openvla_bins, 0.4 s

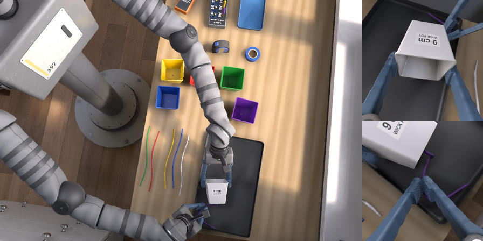R 82 342 1137, 46 -7 89, 58 77 -24, 0. L 135 241 1130, 0 83 56, -100 0 1, 83. Camera 1211, 0 -16 -99

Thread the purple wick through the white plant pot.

127 115 94 110 127 95 0 125 104 112 106 128 134 151
